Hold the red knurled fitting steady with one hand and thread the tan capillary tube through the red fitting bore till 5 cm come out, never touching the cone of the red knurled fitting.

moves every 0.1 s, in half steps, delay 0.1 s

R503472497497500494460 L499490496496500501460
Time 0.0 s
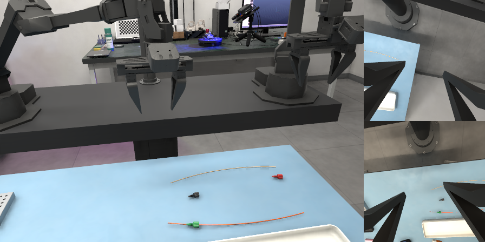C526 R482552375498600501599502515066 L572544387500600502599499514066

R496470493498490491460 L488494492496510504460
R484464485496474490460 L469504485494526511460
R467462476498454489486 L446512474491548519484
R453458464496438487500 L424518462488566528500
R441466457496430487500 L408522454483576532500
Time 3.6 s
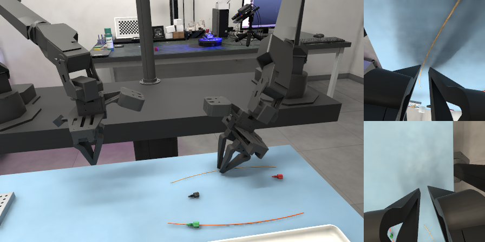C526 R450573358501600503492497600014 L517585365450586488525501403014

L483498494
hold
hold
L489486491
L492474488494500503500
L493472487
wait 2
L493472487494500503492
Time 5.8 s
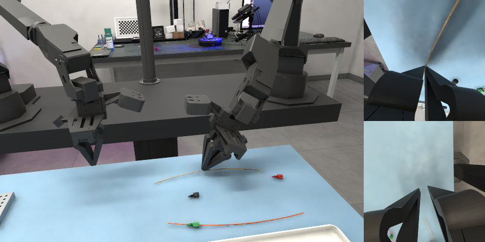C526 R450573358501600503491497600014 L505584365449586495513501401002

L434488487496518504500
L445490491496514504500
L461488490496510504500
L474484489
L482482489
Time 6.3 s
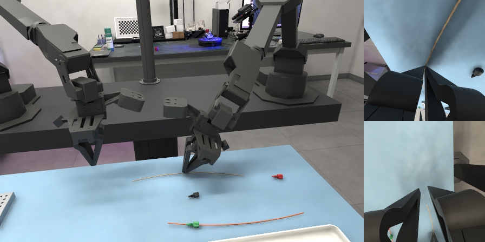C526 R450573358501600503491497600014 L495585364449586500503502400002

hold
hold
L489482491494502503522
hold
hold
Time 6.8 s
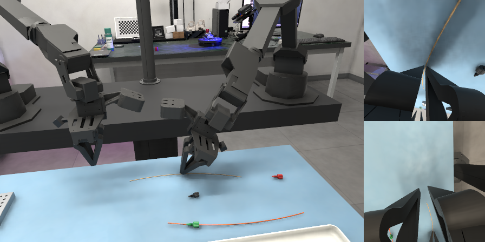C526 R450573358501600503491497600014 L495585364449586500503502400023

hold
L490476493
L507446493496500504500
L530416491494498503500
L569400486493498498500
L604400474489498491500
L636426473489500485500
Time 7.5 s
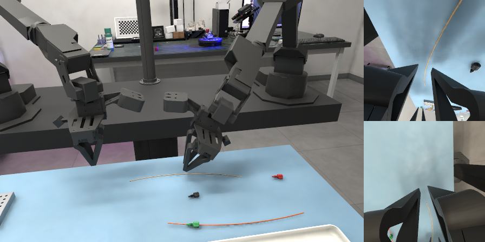C526 R450573358501600503491497600014 L503578364451587500502501400024

L654448475489500480500
L661460480492500477500
L662466481494500476500
L663472482495500474500
L658482482497500476500
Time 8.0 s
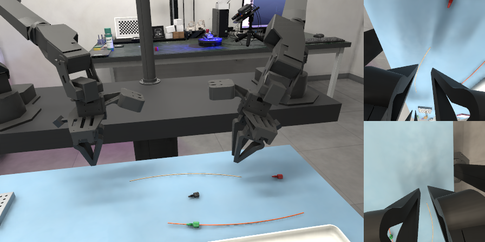C526 R450573358501600503491497600014 L530575361464593499502500400024

L636500486498500480500
L608514487
L571512492497500494500
L540506493
hold
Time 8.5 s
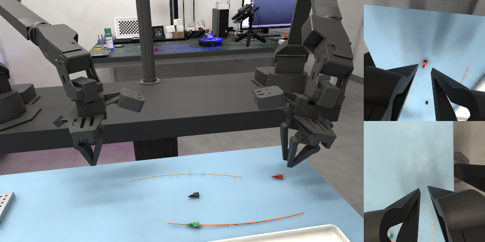C526 R450573358501600503491497600014 L554578359475597500502500400024

hold
hold
L489504497497502500500
L478512496497504500500
L466518493496504501500
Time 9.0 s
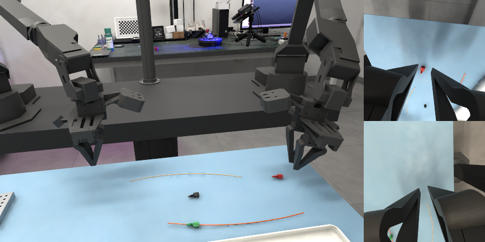C526 R450573358501600503491497600014 L553580359475597500502500400024

L461518490
L461518487
L465516483
L471510483494498503500
L477502484
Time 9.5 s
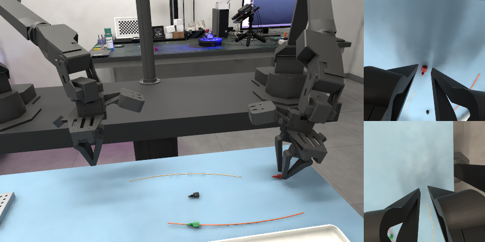C526 R450573358501600503491497600014 L548586359475597500500500400024

hold
hold
L486482488494500503500
L485478489494502503500
L485476489
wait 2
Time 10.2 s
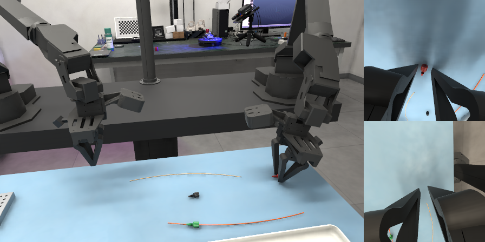C526 R450573358501600503491497600014 L547586359475597501500501400024

L491476487491502502500
hold
hold
L492476488494502503476
hold
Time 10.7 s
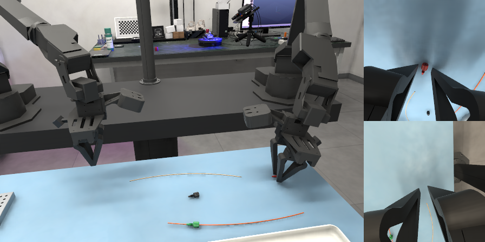C526 R450573358501600503491497600014 L547586358475597500500500400024

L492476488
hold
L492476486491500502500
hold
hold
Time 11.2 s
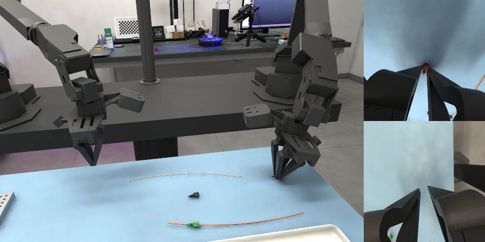C526 R450573358501600503491497600014 L546586359475597500500500400009

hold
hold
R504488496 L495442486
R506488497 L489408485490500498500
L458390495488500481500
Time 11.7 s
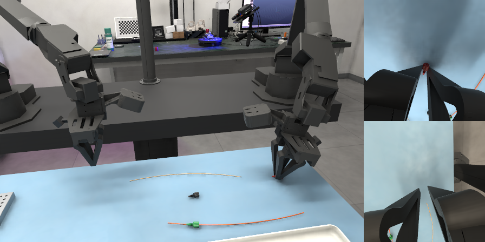C526 R450573358501600503491497600014 L547582359476597501501501400009

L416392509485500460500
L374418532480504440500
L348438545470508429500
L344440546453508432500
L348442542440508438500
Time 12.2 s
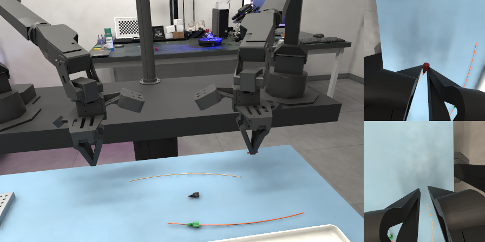C526 R450573358501600503491497600014 L524571367517598486499486401009

L351440539427510453500
L350440538418516467500
L353448538414522484500
R511490498497498497500 L357458540412530499500
R545496502497494497500 L364462538416536515500
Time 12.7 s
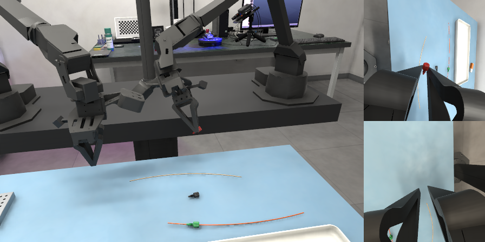C526 R450574358501600504491497600014 L496564376528572437486438423009

R585504503496492496500 L370466542421542524500
R616508507496490496500 L374466543429546533500
R623508512496490496500 L374466543436552540500
R599502510 L375464545443558547500
R568494503 L378464545453560549500
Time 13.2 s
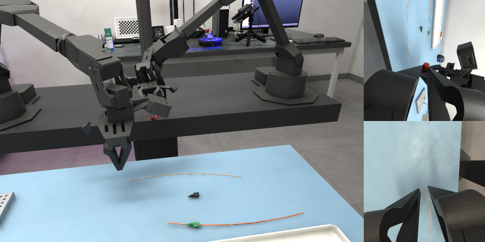C526 R467578360501600503486497599014 L475560384494542409488410459009

R540486496 L395468540463556542500
L417472533472548534500
L445478523481534523500
L467482514487520515500
L481484509
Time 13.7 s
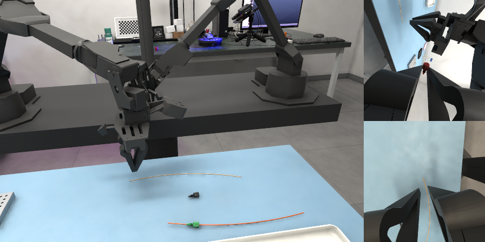C526 R470579360500600503485497599014 L460558390461521410501403477009

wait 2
L493486504497502503500
hold
R516484496496500493500
R520490498496502493500
R524498500
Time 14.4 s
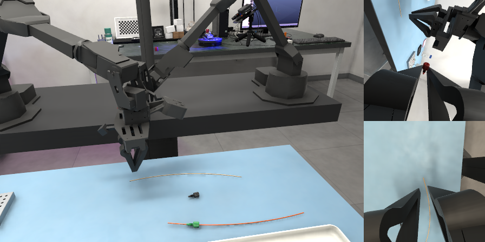C526 R470579360501600503485497599014 L460558390460519411501402478009

R525506504497504494500
R527508505 L496484504
R524508505496504493500
R518514505497502494500
R510518507499502496500
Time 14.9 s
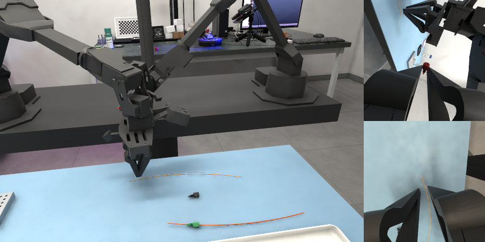C526 R473584360502600502488498599014 L460558390460519411501402478009

R502522509
R503514506
R504506504
R505506506
hold
hold
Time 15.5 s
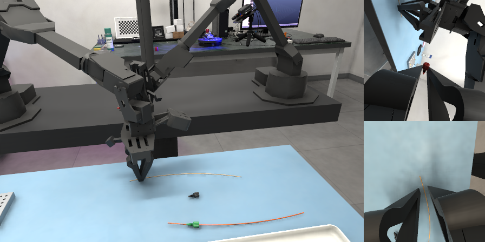C526 R473587361503600502488498599015 L460558390460519411501402478009

R508488500499500496500
R510472496496500493500
R510470496
R512468495
hold
hold
R512468495496500493491
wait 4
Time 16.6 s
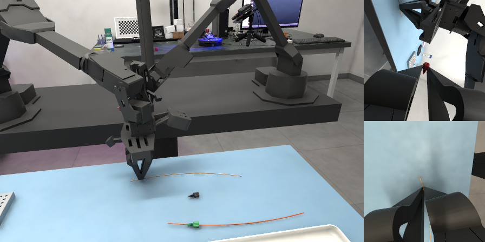C526 R473587361503600502488498599002 L460558390460520411500402478009

hold
R512446492495500491500
R513424491495502488500 L494482500
R510408493498506489500 L489482485497500506500
R504398499502514490500 L484484471
R494406508510524493500 L479488454
R485412516516530496500 L478494438496498504500
R484414521519534496500 L477498431
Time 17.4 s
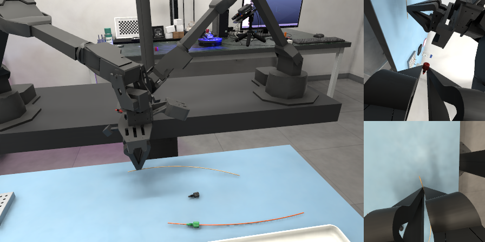C526 R472579363503600506495494600002 L458559387459519411501402478009

R484416523520534495500 L474504431
R483418526520536495500 L473504432
R485420525520534495500 L473502435
R486426521517530495500 L475498444
R488436517513524496500 L479492454
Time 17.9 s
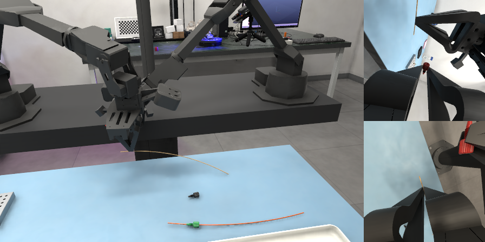C526 R468570368504598521518479596002 L454564375460519410500402479009

R494446511509518495500 L483486467
R497454506
R501458501 L489476485
hold
L492474491
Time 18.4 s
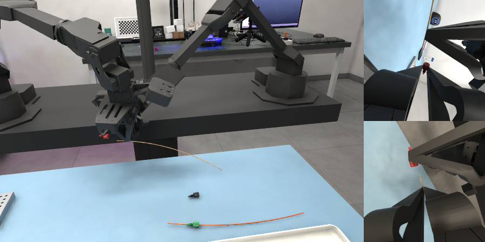C526 R466567371505596527527473592002 L453566371460519410500402479009

hold
hold
R503464494
R504470496 L493466493
R509474498497500494500 L492458494495500507500
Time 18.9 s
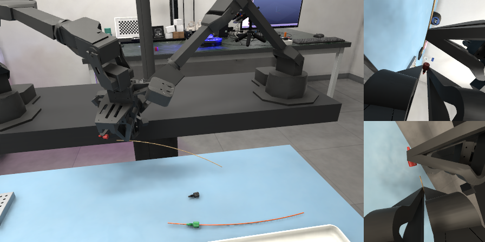C526 R466567371505596527527473592002 L452566371460519411500402479009

R509474498
L493456495
hold
hold
hold
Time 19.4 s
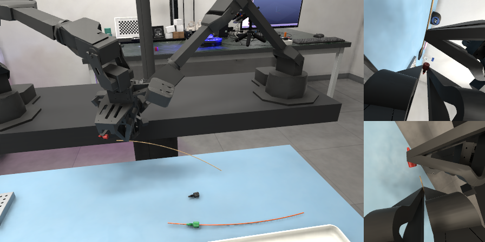C526 R466567371505596527527473592002 L452566371460519411500402479009

hold
hold
hold
hold
hold
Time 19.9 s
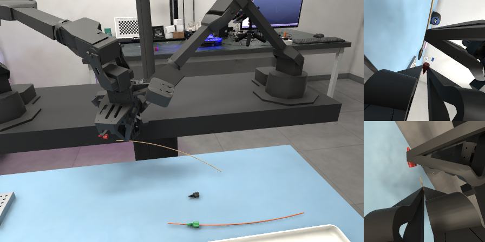C526 R466567371505596527527473592002 L452566371460519411500402479009

hold
hold
hold
hold
hold
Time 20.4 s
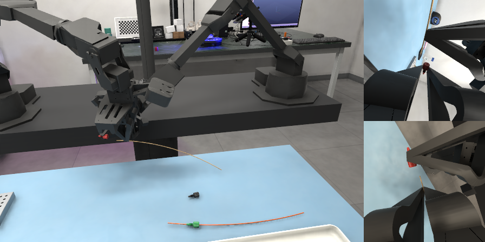C526 R466567371505596527527473592002 L452566371460519411500402479009

hold
hold
hold
hold
hold
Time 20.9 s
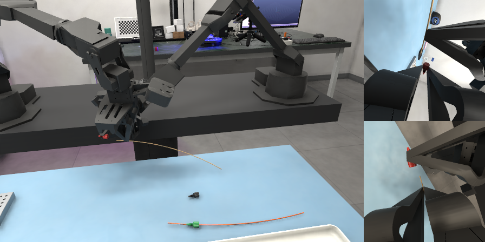C526 R466567371505596527527473592002 L452566371460519411500402479009

hold
R507474496495498494500 L493462495500498511500
R506476495 L495466494502496514500
R505476493493496495500 L497470494505494517500
R502476493 L499472493506492516500
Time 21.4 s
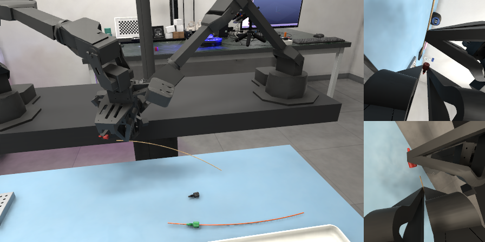C526 R466568371505596526527473593002 L453567371461520410502403477009

R502476493494496497500 L500474494506492516500
R500476494494498497500 L500474494506494516500
L496472496505496514500
hold
hold
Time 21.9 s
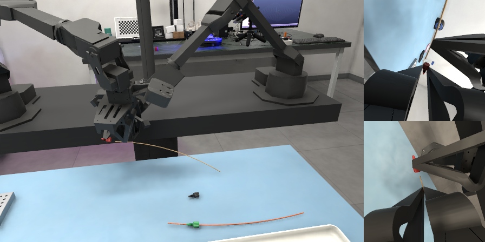C526 R465568370503597525526475593002 L454568371463524410508404472009

hold
L495464494497498508500
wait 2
R504476496496500496500 L495460494
R504478496494502497500 L495458494
R503478494496504498500 L495460494
L496460493497498508500
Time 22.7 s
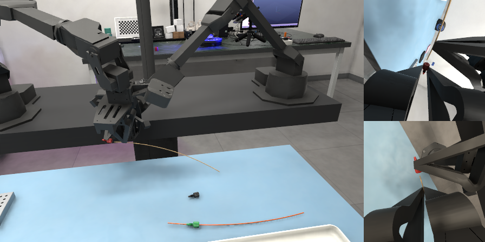C526 R465568370503597524527476593002 L454569371463524410508405471009

R504478496
R506478495496502496500
L495460494
hold
hold
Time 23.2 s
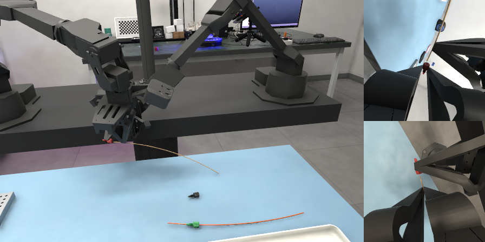C526 R464568370502597524528476593002 L454569371464524410508405471009

hold
hold
hold
L495460494498498510500
L497462494498496513500
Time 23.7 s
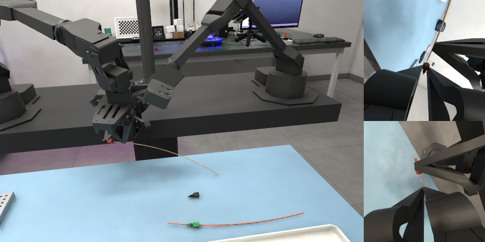C526 R464568370502597524528476593002 L454569371464525410509405470009

hold
hold
hold
hold
hold
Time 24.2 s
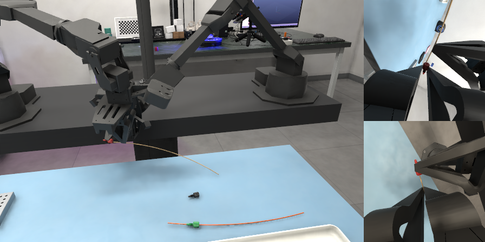C526 R464568370502597524528476593002 L455569370464524410511405470009

hold
hold
hold
L495464494497500506500
L495466494498500504500
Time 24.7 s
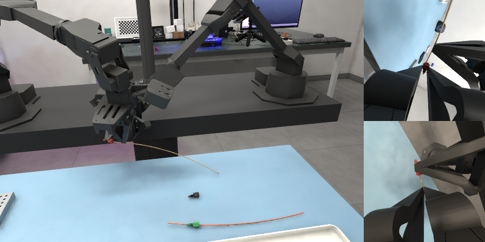C526 R464568370502597524528476593002 L455569370464524410511405470009

L495466494497500503500
L495466494
hold
hold
hold
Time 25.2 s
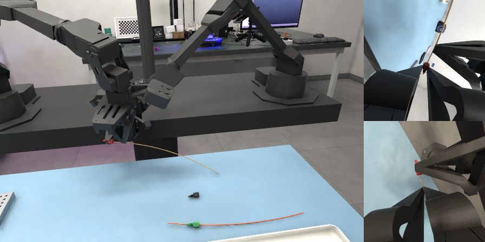C526 R464568370502597524528476593002 L455569370464525410509405470009

hold
hold
hold
hold
hold
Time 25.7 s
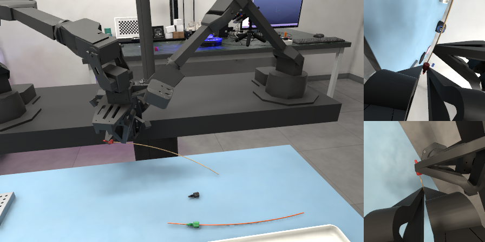C526 R464568370502597524528476593002 L455569370464525410509405470009

R504476499497500497500
R501476499499498499500
R500474500500496497500
R501474501500494497500
hold
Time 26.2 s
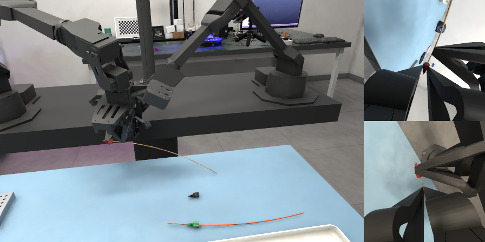C526 R463568370500597526527475593002 L455569370464525410509405470009

R506474497497496494500
hold
hold
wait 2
R506476495496498496500 L496462493494500503500
R503476494 L496460493493500501500
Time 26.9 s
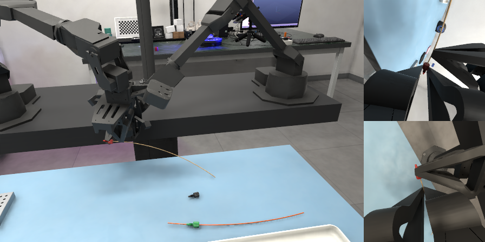C526 R463568371500597526526475593002 L455569370464525410509405470009

R500476494496496498500 L496460493492500500500
R500476494 L495460494492500500500
R500476494496498498500
R503476494496498498500 L493462495493500501500
hold
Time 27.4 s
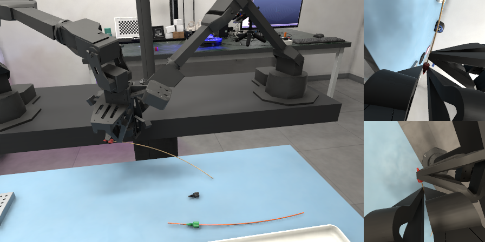C526 R462568370497597526525476594002 L455569370465524409505404472009

L492462497496500504500
hold
hold
hold
hold
R510480496497500494507
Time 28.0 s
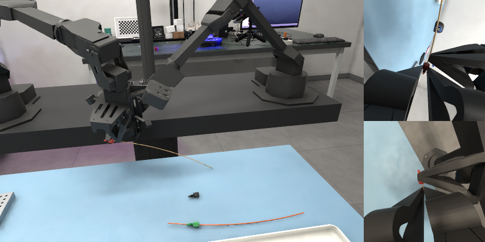C526 R461567370496597525525476594002 L455569370466525409504404472009

hold
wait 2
R514480498
R526480498
R535480500
R540482502497500497500
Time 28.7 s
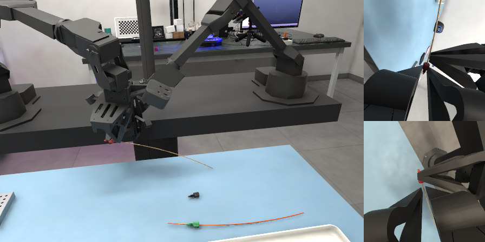C526 R463567370497597525525476594007 L455569370466525409504404472009

R538482503
R530482500
R523482498
hold
hold
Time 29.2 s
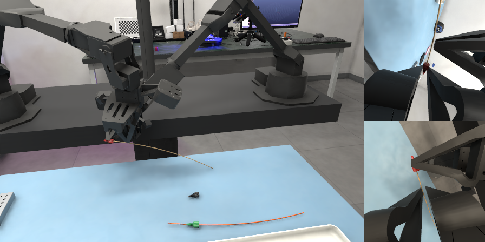C526 R467567370496597525525476594007 L455569370466525409504404472009

hold
R524488497498498489527
R540496493496496481500
R558506492497494473500
R571510492496492469500
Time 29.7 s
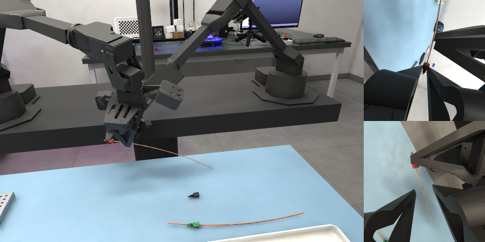C526 R469569370499597525523476594034 L455569370466525409504404472009

R579508495497492465500
R585504498497492465500
R588498498497492462500
R586496496499492463500
R578492496499492466500
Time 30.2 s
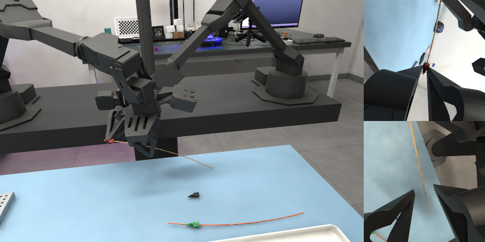C526 R482574369517595525514472595034 L455569370466525409504404472009

R565488497498494472500
R547484498497496479500
R533482500496496484500
R523478501
hold
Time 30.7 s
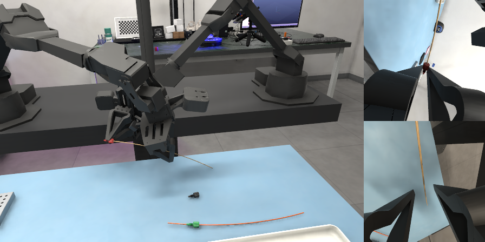C526 R491576368528593526508471595034 L455569370466525409504404472009

hold
hold
R514476501502512496500
R514476501506526500500
R514476501507530502500
R513478502506524500500
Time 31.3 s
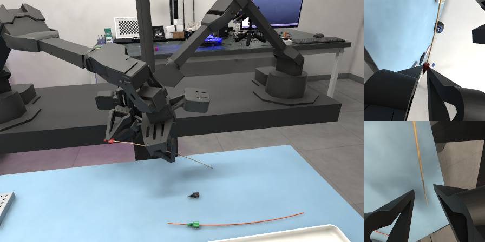C526 R491576368528592526518468593034 L455569370466525409505404472009

R513478502501514499500
hold
hold
R511478500499500496500
hold
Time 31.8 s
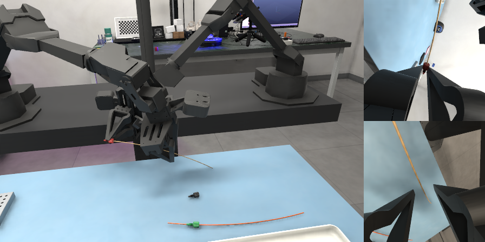C526 R491576368529592526524467591034 L455569370466525409505404472009

hold
R510476499497500494472
hold
hold
hold
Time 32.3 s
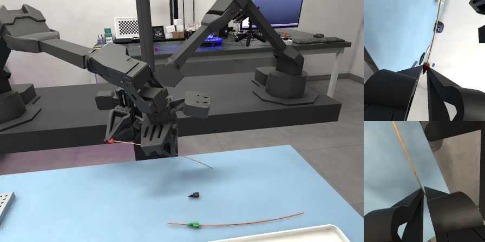C526 R491576368528592526524467591002 L455569370466525409505404472009

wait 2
R502462496498502491500
R493452490495502488500
R485444489494504484500
R481434485492504483500
R476436486492506483500
